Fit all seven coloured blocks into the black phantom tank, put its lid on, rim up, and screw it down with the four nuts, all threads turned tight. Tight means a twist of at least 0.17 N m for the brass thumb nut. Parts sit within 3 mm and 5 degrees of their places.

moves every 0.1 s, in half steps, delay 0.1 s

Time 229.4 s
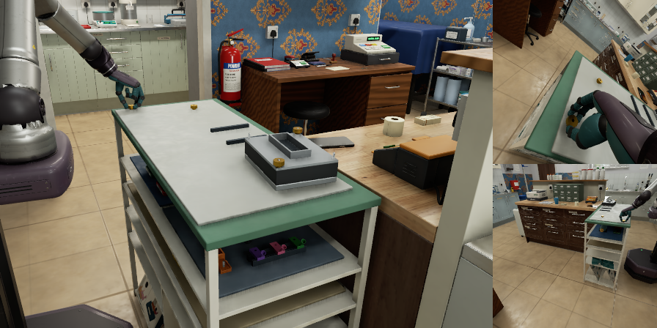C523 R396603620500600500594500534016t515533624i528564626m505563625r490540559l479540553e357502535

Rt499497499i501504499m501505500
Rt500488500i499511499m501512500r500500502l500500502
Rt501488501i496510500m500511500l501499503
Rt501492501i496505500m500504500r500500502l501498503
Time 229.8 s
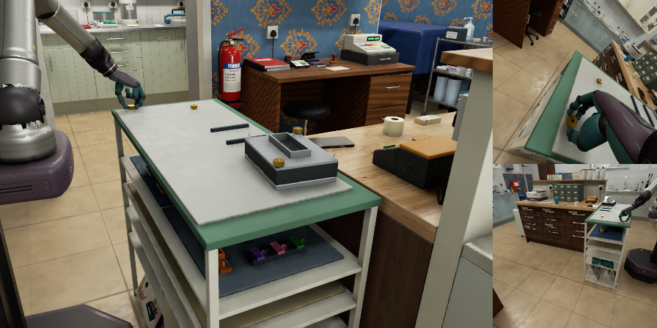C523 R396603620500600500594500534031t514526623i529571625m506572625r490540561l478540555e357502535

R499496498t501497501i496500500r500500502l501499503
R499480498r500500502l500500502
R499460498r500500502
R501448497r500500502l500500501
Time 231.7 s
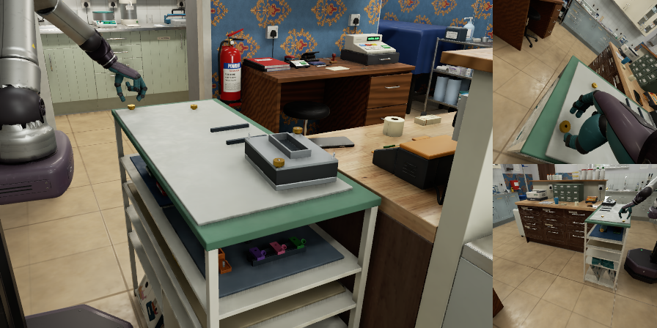C523 R397596621501600500594499534038t515520624i524573625m506573625r490540566l479539559e358500533

R497528499499500503500
R496538497
R499536498
R501524497
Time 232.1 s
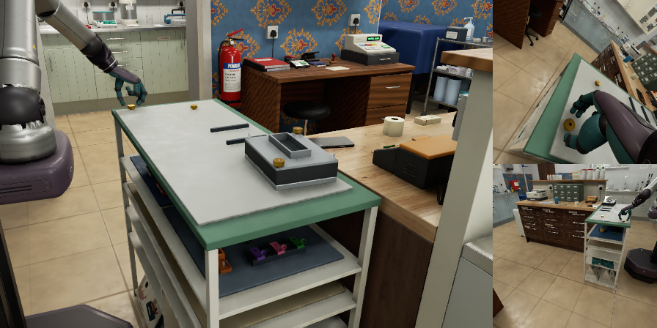C523 R396602621500600500594500534038t515520624i524573625m506573625r490540566l479539559e357502535

hold
hold
Rt500506500i500495500m500495500
R499498498t500512500i500489500m500489500
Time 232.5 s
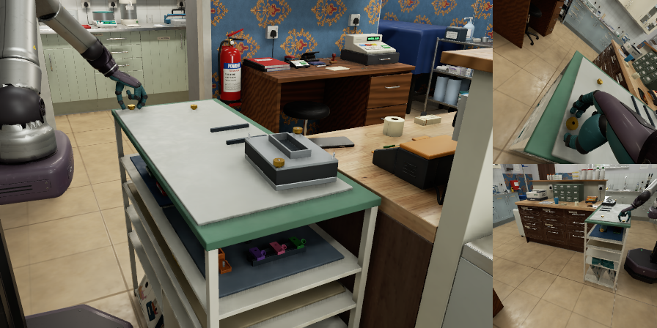C523 R396604621500600500594500534036t515521624i524572625m506572625r490540566l479539559e357503536

Rt500512500i500489500m500489500
Rt501504499i499499500m500499500
Rt502517494i499494498m500494497r500500498l500501498
Rt504533485i498486495m499486493r500500497l501500497
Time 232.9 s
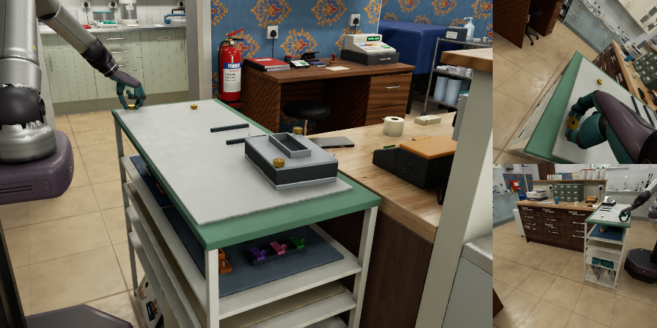C523 R396604621500600500594500534020t515531624i524565625m506565625r490540565l479539559e357503536

Rt505540479i497479492m499480490l501500497
Rt504537481i497478491m499480490r500500497l501500497
Rt504537480i496476490m500478489r500500497
Rm500479490l500500498
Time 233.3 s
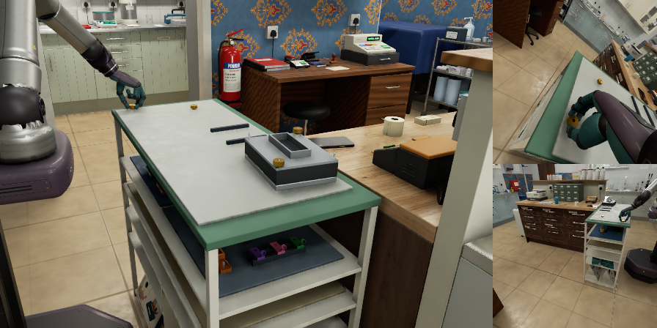C523 R396604621500600500594500534013t514534623i526565625m510560622r491540561l479539555e357503536

Rt503535482i495478491m498482492r499500497l500500498
Rt504518492i498491498m497494499l500500498
Rt503516493r500501497l500501498
Rt500486506i500508504m499507505r500500507l500500506
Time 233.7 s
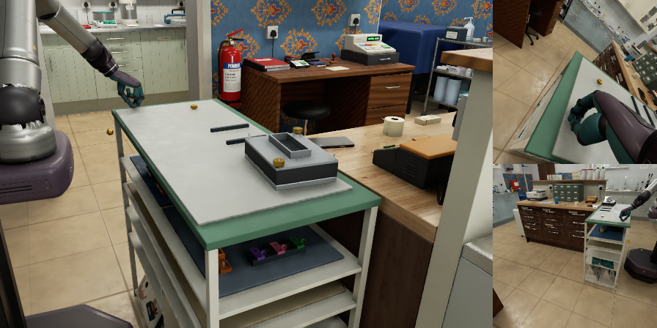C523 R396604621500600500594500534000t515549619i523554623m506554621r490540558l479540553e357503536

Rt500483506m500508504r500502506
Rt500473505i501518502m500519503r500500507
Rr500500502
hold
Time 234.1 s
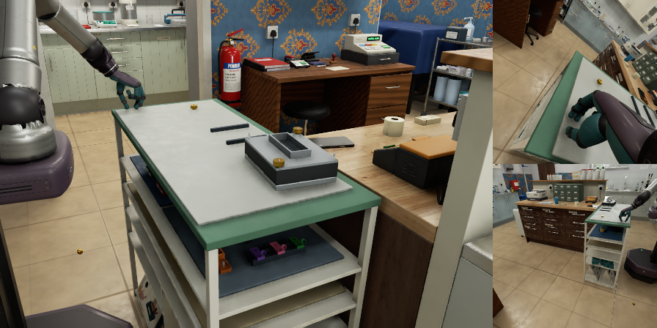C523 R396604621500600500594500534031t515525625i524570626m506570625r490541566l479539559e357503536

hold
hold
Rr500500501
hold
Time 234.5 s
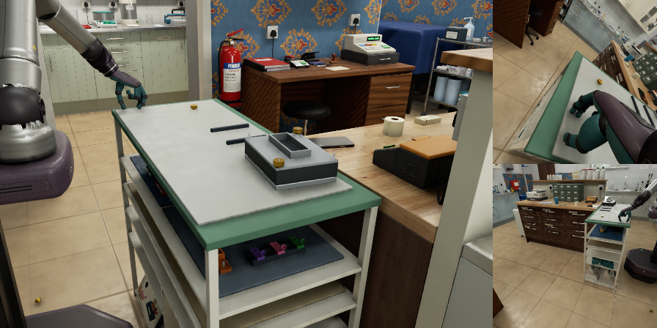C523 R396604621500600500594500534038t515520625i524573626m506573625r490540566l479539559e357503536

hold
R499484498
R499466498
R499450498
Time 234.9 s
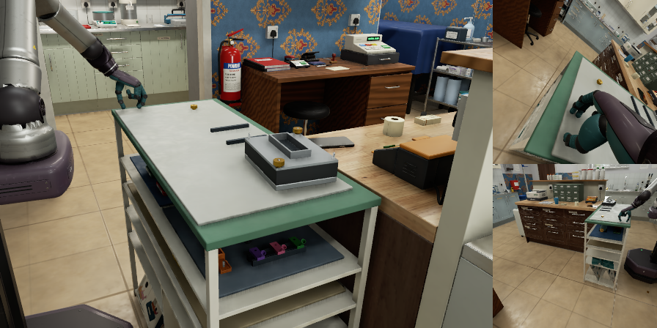C523 R396601621500600500594500534038t515520625i524573626m506573625r490540566l479539559e357502535

R501448497
R501460497
R501478497
hold
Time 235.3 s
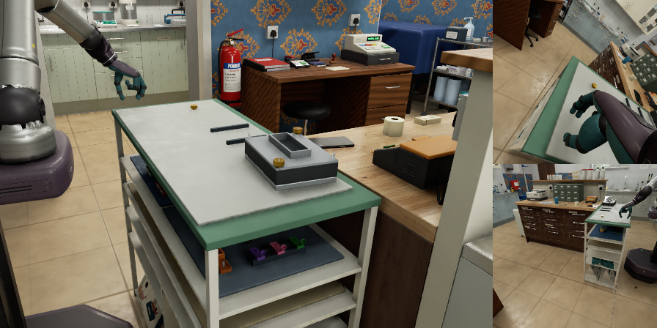C523 R396594621500600500594500534038t515520625i524573626m506573625r490540566l479539559e358499532

R499496498
hold
hold
hold
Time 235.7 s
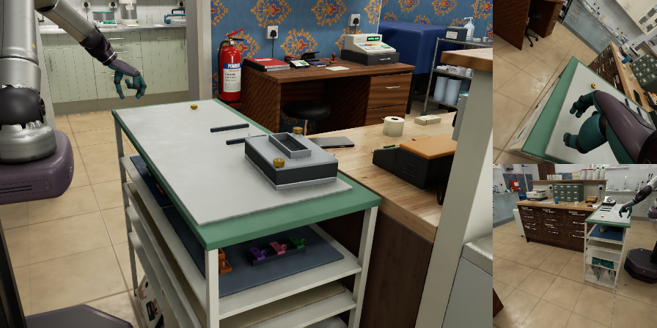C523 R396594621500600500594500534038t515520625i524573626m506573625r490540566l479539559e358499532

hold
hold
hold
hold
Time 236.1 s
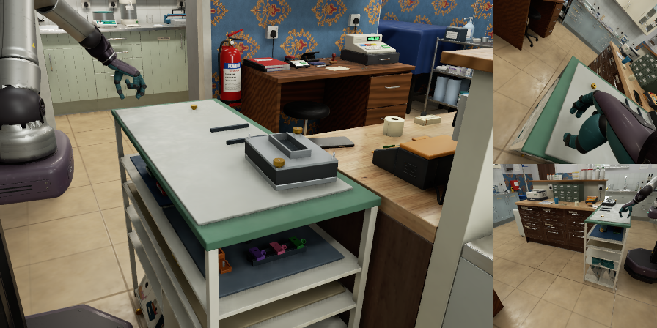C523 R396594621500600500594500534038t515520625i524573626m506573625r490540566l479539559e358499532

hold
hold
hold
hold
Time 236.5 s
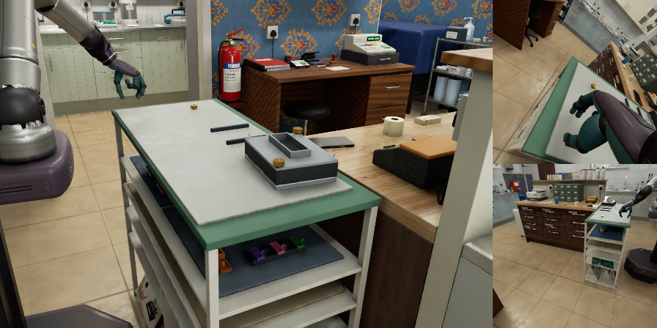C523 R396594621500600500594500534038t515520625i524573626m506573625r490540566l479539559e358499532

hold
hold
hold
hold
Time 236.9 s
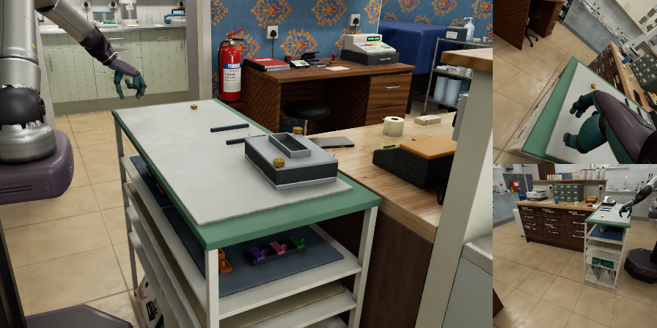C523 R396594621500600500594500534038t515520625i524573626m506573625r490540566l479539559e358499532

hold
hold
hold
hold
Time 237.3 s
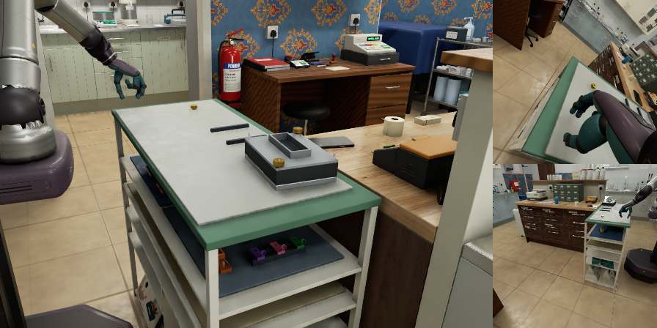C523 R396594621500600500594500534038t515520625i524573626m506573625r490540566l479539559e358499532

hold
hold
hold
hold
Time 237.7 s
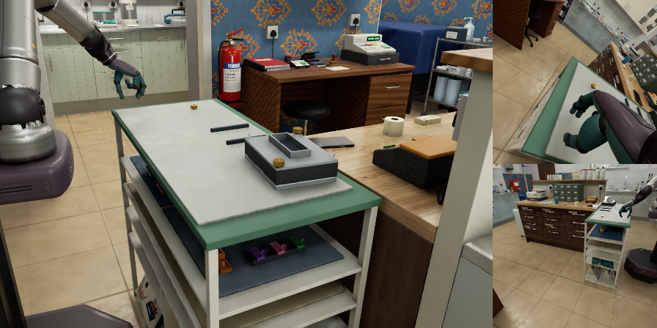C523 R396594621500600500594500534038t515520625i524573626m506573625r490540566l479539559e358499532

hold
hold
hold
hold
